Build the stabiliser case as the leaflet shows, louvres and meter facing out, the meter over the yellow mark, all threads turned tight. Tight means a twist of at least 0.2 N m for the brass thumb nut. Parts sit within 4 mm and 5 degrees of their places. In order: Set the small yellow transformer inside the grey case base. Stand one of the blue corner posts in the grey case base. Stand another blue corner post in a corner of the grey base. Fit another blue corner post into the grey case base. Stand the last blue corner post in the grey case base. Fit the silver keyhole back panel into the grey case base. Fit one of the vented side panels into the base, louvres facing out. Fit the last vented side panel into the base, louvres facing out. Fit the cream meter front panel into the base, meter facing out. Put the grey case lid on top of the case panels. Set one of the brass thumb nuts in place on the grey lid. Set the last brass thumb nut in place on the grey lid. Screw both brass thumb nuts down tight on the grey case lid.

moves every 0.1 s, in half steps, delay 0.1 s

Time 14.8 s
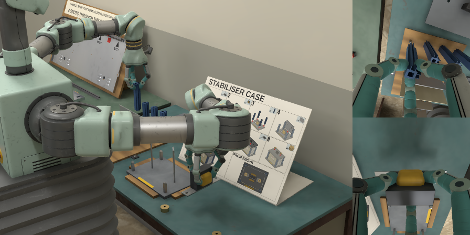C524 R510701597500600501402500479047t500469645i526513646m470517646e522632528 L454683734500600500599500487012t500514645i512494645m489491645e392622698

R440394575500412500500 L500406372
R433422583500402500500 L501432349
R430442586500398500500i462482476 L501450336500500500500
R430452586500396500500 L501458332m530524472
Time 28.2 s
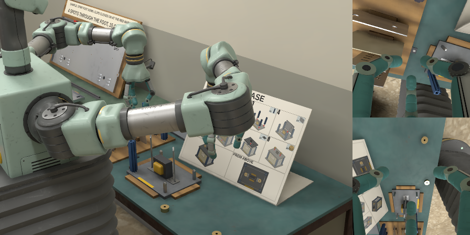C524 R521667570500600501401500486078t500453647i541523647m460523647e519610499 L459683685500600498599500490034t500525647i521488647m478488647e390624698

L511502664
L511528653504502499500
L511556632
L506580590
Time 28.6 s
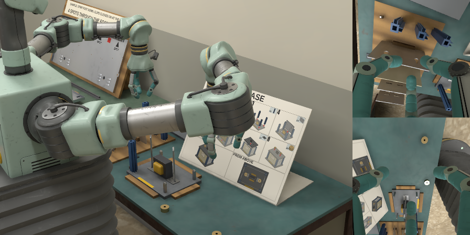C524 R520667570500600501401500486078t500453647i541523647m460523647e519610499 L461684712500600499599500489034t500525647i521488647m478488647e392623698

L504588552502502501500
L502580520
L501562504
L499536497
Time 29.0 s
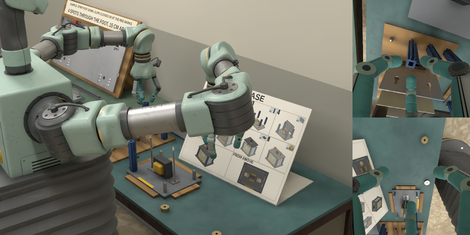C524 R521667570500600501401500486078t500453647i541523647m460523647e519610499 L462697724499600499599501488034t500525647i521488647m478488647e398629697

hold
hold
hold
L499498497
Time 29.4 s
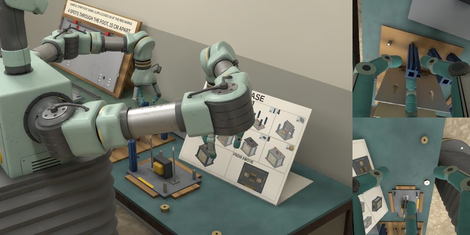C524 R520667570500600501401500486078t500453647i541523647m460523647e519610499 L462702724499600500599500488034t500525647i521488647m478488647e398632697

hold
hold
hold
L499496496
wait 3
Lt500495500i496502500m504502500
hold
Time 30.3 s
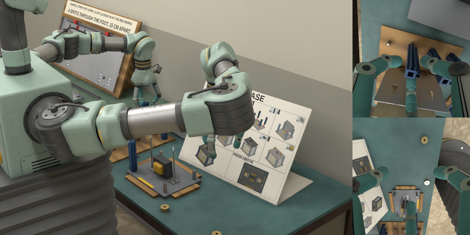C524 R521667570500600501401500486078t500453647i541523647m460523647e519610499 L463702724499600500599501488034t500525647i521488647m478488647e398632697

Lt500495500i496503500m505503500
Lt500495500i496503500m505503500
Lt500495500i496503500m505503500
Lt500495500i495502500m505503500
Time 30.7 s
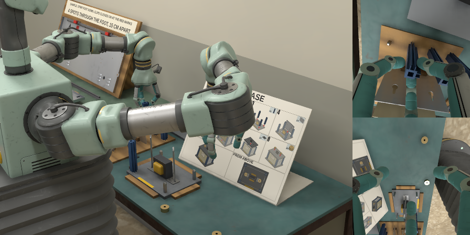C524 R520667570500600501401500486078t500453647i541523647m460523647e519610499 L463702724499600500599500488021t500518647i517491647m484491647e398632697

Lt500495500i495502500m505503500
Lt500499499i499501499m502501499
Lt500488493i485509491m515509490
Lt500477486i473516479m528516478
L499494497t500470480i465520470m535520469
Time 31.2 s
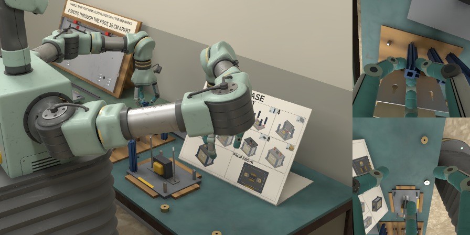C524 R521667570500600501401500486078t500453647i541523647m460523647e519610499 L463702724499600500599500488015t500515647i514492647m487492647e398632697

L499480497i467520471m533520471
L497458497m532521472
L497422497t500472482m531521472
L497390495
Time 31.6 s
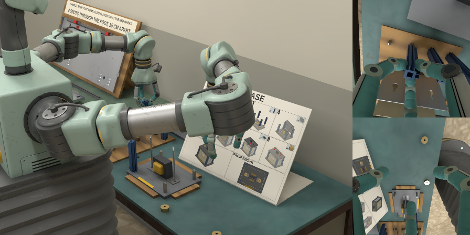C524 R521667570500600501401500486078t500453647i541523647m460523647e519610499 L463700724499600500599500488012t500514646i513492646m489492645e398631697

L500362487500506500500
L501350477500514500500
L507352452500532500500
L515368423500552500500
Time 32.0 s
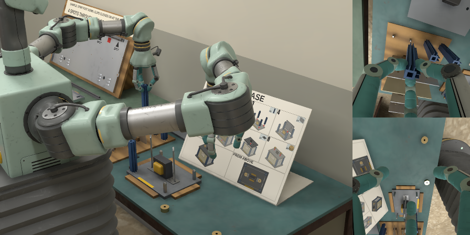C524 R520667570500600501401500486078t500453647i541523647m460523647e519610499 L463681723500600500599500486012t500514646i512492646m489492645e397621697

L524408388502576501500
L530450363502594501500e516474490
L533492349501604503500
L534516345499608502500m531522473
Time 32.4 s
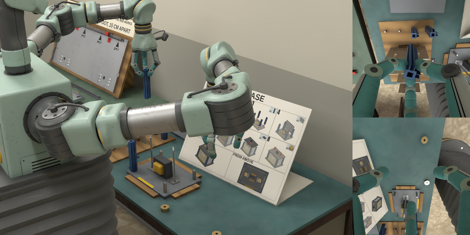C524 R520667570500600501401500486078t500453647i541523647m460523647e519610499 L466665708500600501588500452012t500514646i512492646m489492645e396610695

L535528343499610502500
L537534344499610502500
L535538343499608502500
L532548351499604502500
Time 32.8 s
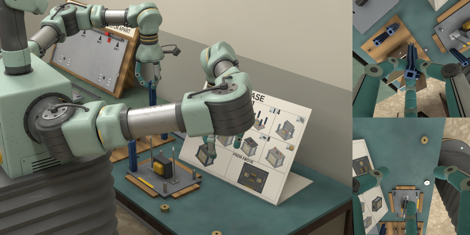C524 R521667570500600501401500486078t500453647i541523647m460523647e519610499 L472668684500600501544501410012t500514646i512492645m489492645e402611693

L527568378500584500500
L518586413498562499500
L510586451498536499500
L503570478
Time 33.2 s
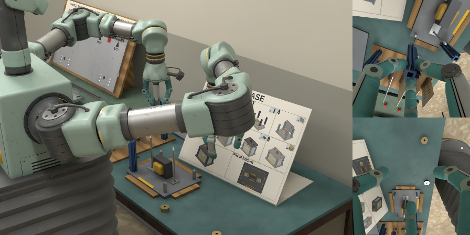C524 R521667570500600501401500486078t500453647i541523647m460523647e519610499 L477678663500600502496502400012t500514646i512492645m489492645e413615690

L501550492i468521472m530522473
L497534497
L496520499
hold
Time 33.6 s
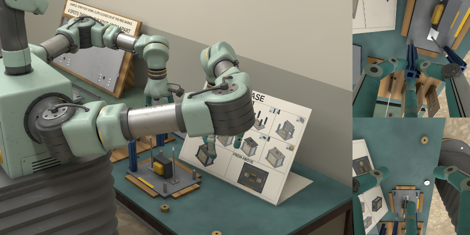C524 R521667570500600501401500486078t500453647i541523647m460523647e519610499 L478689660500600501488501401012t500514646i512493645m489493645e415621690

hold
hold
L498498499
hold
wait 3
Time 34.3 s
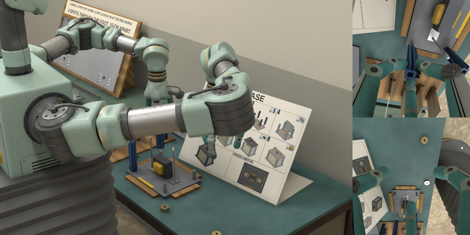C524 R521667570500600501401500486078t500453647i541523647m460523647e519610499 L478690660500600501488501401012t500514646i512493645m489493645e415622690

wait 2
L497500501
L496504499498502499500t500472481i469522472m529523473
L496508499496504499500
L496510499
L498510499
L498512499
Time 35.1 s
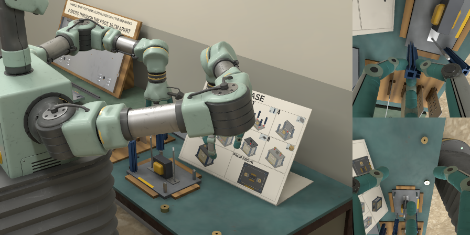C524 R521667570500600501401500486078t500453647i541523647m460523647e519610499 L478691660500600499487499401012t500515646i512493645m488493645e414623690

L498512499
L498512499
L498512499
L498512499
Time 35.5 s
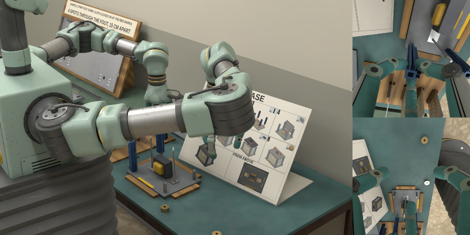C524 R521667570500600501401500486078t500453647i541523647m460523647e519610499 L478694660500600499486499401012t500515646i512493645m488493645e414624690

L496512499
L496512499
L498512499
L498512499
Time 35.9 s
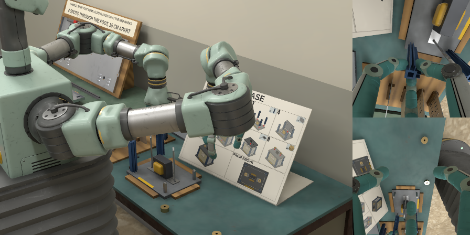C524 R521667570500600501401500486078t500453647i541523647m460523647e519610499 L478696660500600499486499401012t500515646i512493645m488493645e415626690

L498512499
L498512499
L498512499
L498512499
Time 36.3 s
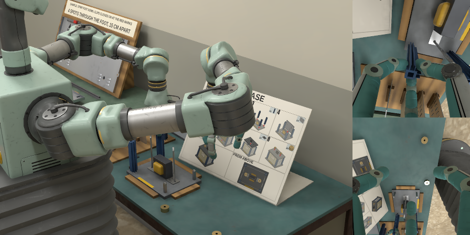C524 R521667570500600501401500486078t500453647i541523647m460523647e519610499 L478699660500600499486499401012t500515646i512493645m488493645e415627690

L498510499
L498510499t500471481i470522473m529522475
L498508499
hold
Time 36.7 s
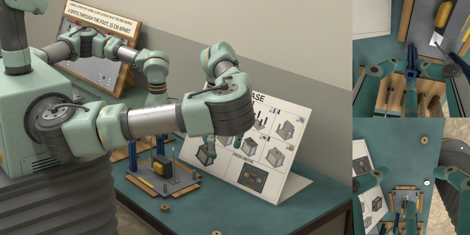C524 R521667570500600501401500486078t500453647i541523647m460523647e519610499 L478701660500600499486499401012t500515646i512493645m488493645e415628690

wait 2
Lt500484492i483513489m516512490
L496498499t500501500i499500500m501500500
Lt500502500i501499500m499499500
L496496499t500502500i502499500m498499500
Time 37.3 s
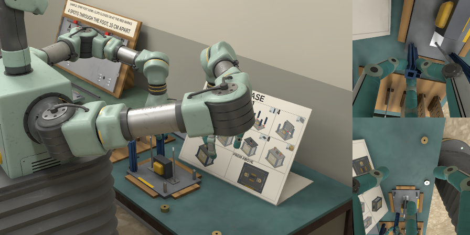C524 R521667570500600501401500486078t500453647i541523647m460523647e519610499 L478701660500600499486499401015t500517646i513492646m487493646e415629690

L498480499t500503499i503499499m497499499
L497458501500498500500t500507500i507497500m493496500
L496422511500490500500t500507500i507496500m493496500
L493398527500474500500i505497501
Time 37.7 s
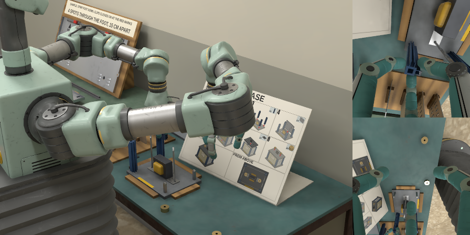C524 R521667570500600501401500486078t500453647i541523647m460523647e519610499 L478698660500600499487499401025t500522646i518490646m483490646e415628690

L488406568500442500500
L484434606500408500500
L480470639500380500500
L479492653500368500500
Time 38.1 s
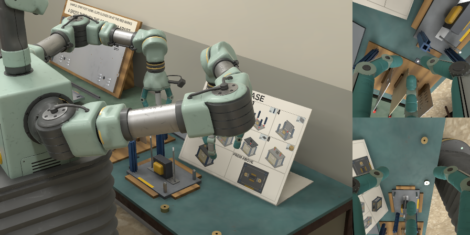C524 R521667570500600501401500486078t500453647i541523647m460523647e519610499 L477685671500600499520499402033t500525646i521488647m479488646e410620692

L477506659500364500500
L477510659500364500500
L478522651502370501500
L478540636502380501500
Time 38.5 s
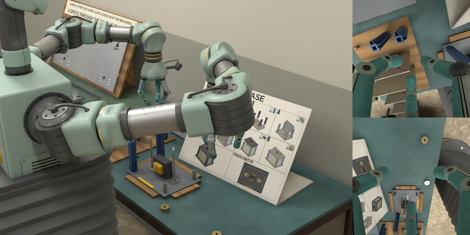C524 R521667570500600501401500486078t500453647i541523647m460523647e519610499 L474686697500600499582499442033t500525646i521488647m479488646e403622695

L485562598502412501500
L489578559502448501500
L494574523
L498560508503492499500
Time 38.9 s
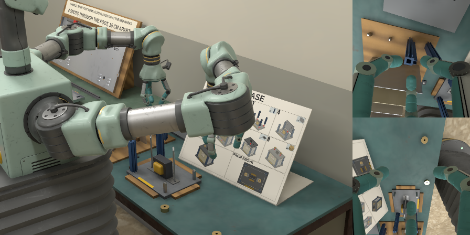C524 R521667570500600501401500486078t500453647i541523647m460523647e519610499 L471696712500600499599500486033t500525646i521488647m479488646e403628695

L498536499
L499516497
hold
hold
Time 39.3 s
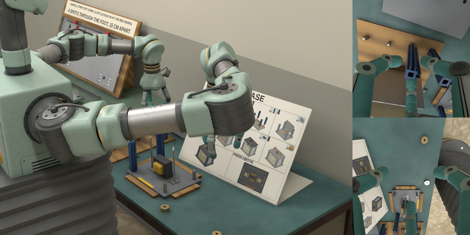C524 R521667570500600501401500486078t500453647i541523647m460523647e519610499 L471702713500600500599500488033t500525646i521488647m479488646e403633695

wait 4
L499496496
Le508512496
hold
L497498497
hold
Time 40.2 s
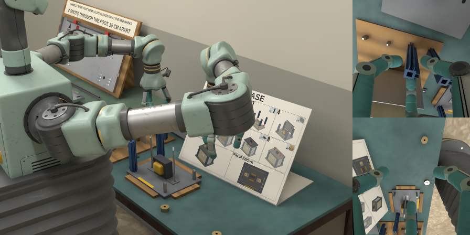C524 R521667570500600501401500486078t500453647i541523647m460523647e519610499 L471702713500600500599500488033t500525646i521488647m479488646e403634695

hold
Lt500496500i496502500m503502500
hold
Lt500496500i496502500m503502500
Lt500496500i495502500m504502500
